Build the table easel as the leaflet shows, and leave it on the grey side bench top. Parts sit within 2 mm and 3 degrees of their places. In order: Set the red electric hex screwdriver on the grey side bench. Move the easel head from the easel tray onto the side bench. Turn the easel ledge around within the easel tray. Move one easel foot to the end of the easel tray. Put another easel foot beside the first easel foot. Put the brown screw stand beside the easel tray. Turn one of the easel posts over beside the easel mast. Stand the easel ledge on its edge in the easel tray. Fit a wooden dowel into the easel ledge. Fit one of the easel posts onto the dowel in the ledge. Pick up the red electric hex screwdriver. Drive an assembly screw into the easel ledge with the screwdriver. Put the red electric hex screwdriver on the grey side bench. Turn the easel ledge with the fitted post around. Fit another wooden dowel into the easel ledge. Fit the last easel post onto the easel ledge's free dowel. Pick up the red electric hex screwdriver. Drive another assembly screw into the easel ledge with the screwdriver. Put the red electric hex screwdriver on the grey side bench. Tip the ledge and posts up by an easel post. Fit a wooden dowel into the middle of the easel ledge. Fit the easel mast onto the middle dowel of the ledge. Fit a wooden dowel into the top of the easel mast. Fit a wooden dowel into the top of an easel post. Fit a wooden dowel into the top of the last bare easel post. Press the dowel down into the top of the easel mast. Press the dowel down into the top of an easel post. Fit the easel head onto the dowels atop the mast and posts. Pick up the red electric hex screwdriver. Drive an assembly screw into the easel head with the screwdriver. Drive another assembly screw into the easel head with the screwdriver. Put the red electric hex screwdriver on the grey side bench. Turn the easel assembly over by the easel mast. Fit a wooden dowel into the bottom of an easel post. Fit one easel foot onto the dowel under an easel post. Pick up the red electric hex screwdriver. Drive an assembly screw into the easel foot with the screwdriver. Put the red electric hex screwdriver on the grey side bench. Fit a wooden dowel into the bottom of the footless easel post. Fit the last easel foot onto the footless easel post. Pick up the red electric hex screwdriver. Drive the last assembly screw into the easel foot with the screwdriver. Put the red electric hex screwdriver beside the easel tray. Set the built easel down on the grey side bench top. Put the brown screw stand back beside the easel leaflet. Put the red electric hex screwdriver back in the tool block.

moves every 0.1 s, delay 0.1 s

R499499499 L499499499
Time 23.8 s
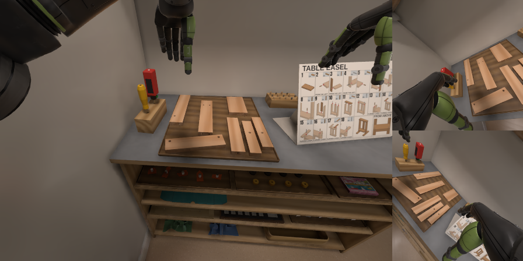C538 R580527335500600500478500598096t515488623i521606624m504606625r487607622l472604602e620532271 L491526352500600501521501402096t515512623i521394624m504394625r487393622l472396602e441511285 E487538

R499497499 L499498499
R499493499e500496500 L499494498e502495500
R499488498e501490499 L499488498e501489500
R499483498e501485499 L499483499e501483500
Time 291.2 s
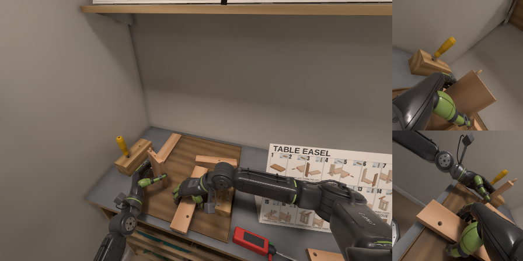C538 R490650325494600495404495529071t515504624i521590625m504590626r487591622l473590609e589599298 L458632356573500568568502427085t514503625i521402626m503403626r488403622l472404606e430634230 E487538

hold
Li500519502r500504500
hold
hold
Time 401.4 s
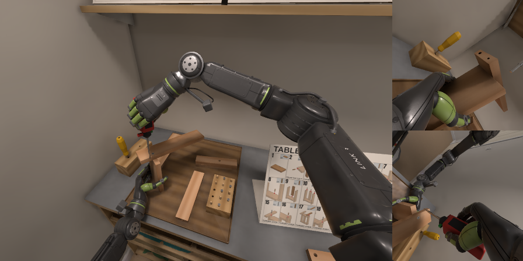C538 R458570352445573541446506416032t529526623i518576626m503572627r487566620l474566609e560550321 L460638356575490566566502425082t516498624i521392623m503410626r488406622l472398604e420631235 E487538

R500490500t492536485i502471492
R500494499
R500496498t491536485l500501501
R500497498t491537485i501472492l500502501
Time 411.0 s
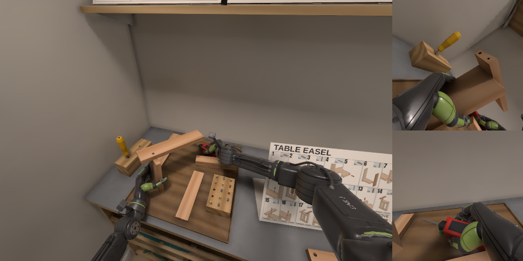C538 R513650401439569540556502583036t516522624i521572626m504572626r487572621l473571609e578593308 L460638356575491566566502425082t515499624i521393624m504410626r488406622l472398603e421631235 E487538

Ll498510505
R500496499
R500488499
R500480499
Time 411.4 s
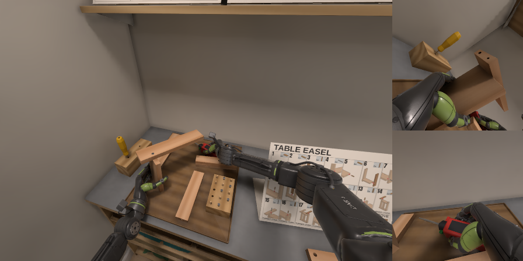C538 R514648401439569539556502583036t516522624i521572626m504572626r487572621l472571609e579592307 L460638356575491566566502425082t515499624i521393624m504410626r488406622l472398604e421631235 E487538

R499474500t500540484i500479494m500487495l499496500
R499472500e506485505
R501466501e507481506
R503461502e509480505
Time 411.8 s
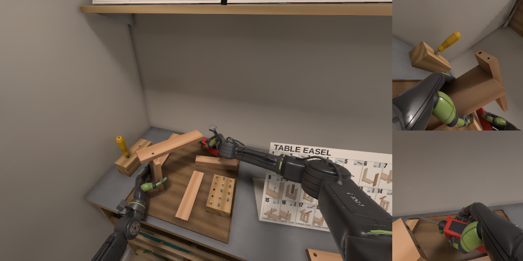C538 R514637401439569540557502582036t516521624i521572626m504572625r487572621l472570610e583587309 L460638356575491566566502425082t515499624i521393624m504410626r488406622l472398604e421631235 E487538

R504457503e509479504
R505454503e509478504
R503450502e508476504
R501450500500500500500l501496499e507476503
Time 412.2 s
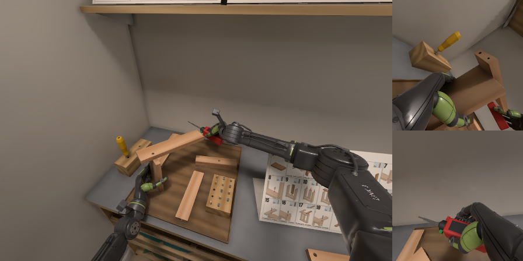C538 R516617402439569540556502582036t515521624i521572626m504572625r487572621l472570610e587577310 L459637356575491566566503425082t515499624i521393624m504410626r488406622l472398604e420631235 E487538

R500449500
R500450499500499500500
R500455499500495500500
R500463500500490500500
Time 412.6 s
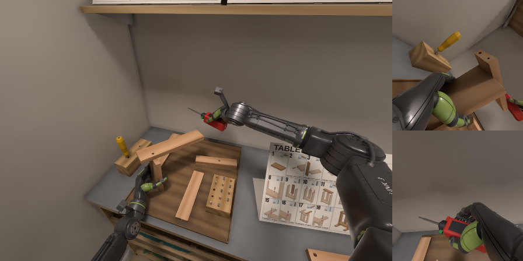C538 R516597402438569538554502584036t516521624i521572626m504572625r487572621l472570609e589568311 L460638356575491566566502425082t515499624i521393624m504410626r488406622l472398604e420631235 E487538

R500476501500485500500 Lt498446491i499527505m502514496l498509504
R501486501500482500500
R502494500500482500500
R501497499500481500500 Ll499510505
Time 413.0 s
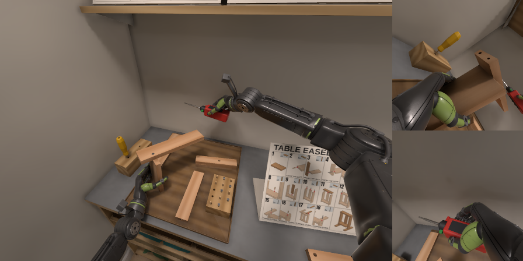C538 R516591403430569521531503595036t516521624i521572626m504572625r487572621l472570609e592564310 L459638356575491566566502425083t515499624i521392623m504410626r488407622l472398604e420631235 E487538

R501499496500481500500
R502499493501481500500
R502501489501481499500 Ll498508504
R502500486500481499500
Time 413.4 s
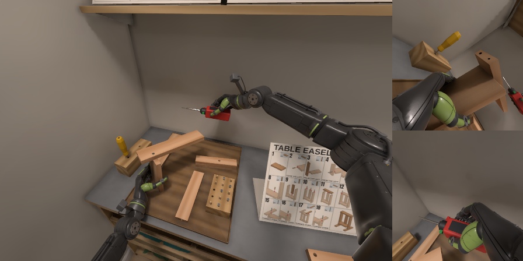C538 R517591399427569501503502600036t516521624i521572626m504572625r487572621l472570609e592566309 L459638356575491566566502425083t515499624i521392623m504410626r488407622l472398604e420631235 E487538

R502501482500481500500
R502501480500480500500
R503503478500480499500
R503502477500481500500
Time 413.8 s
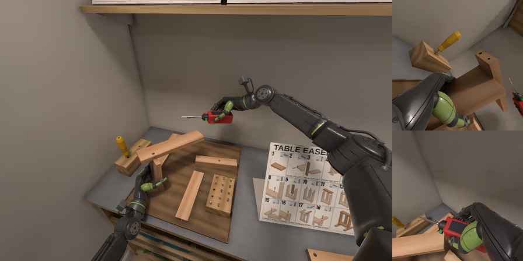C538 R518593391430569479473502596036t516521624i521572626m504572625r487572621l472570609e592570309 L459638356575491566566502425083t515499624i521392623m504410626r488407622l472398604e420631235 E487538

R503502477500481500500e497502502
R502502477500480499500
R502502477500480499500
R502503477500481500500t499540484r501496500l502496500
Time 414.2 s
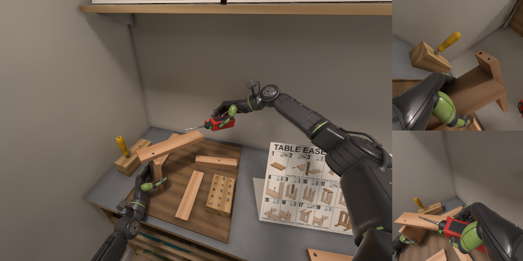C538 R520594380440569460446502584036t516521624i521572626m504572625r487572621l472570609e591571309 L459637356575491566566502425083t515499624i521392623m504410626r488407622l472398604e420631235 E487538

R502503477500481500500
R502502477499481500500
R502501477499481499500l501497499
R502502476500481499500
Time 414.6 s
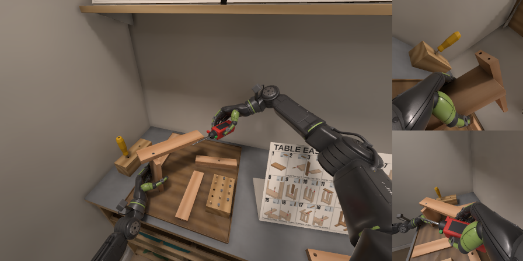C538 R522596370453569444425502566036t515521624i521572626m504572625r487572622l473571609e587572311 L459637356575491566566502425083t515499624i521392623m504410626r488407622l472398604e420631235 E487538

R501502476500480500500
R502502476500481500500
R501501476500481500500
R501502476500480499500e489497505
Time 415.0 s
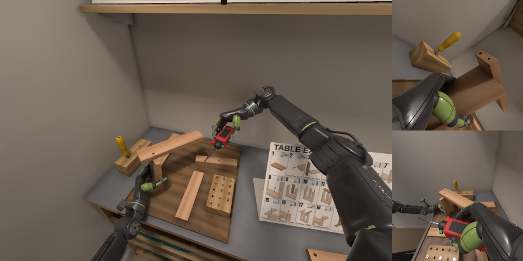C538 R524598360471569433409502541036t515521624i521572626m504572625r488572622l473571609e584573313 L459637356575491566566502425083t515499624i521392623m504410626r488407622l472398604e420631235 E487538

R501502477500481499500e490497505
R501502476500481500500e491500504
R501503475500481500500e492503503
R502502475500481500500e493503503 Lt500445491i499528506r500508500
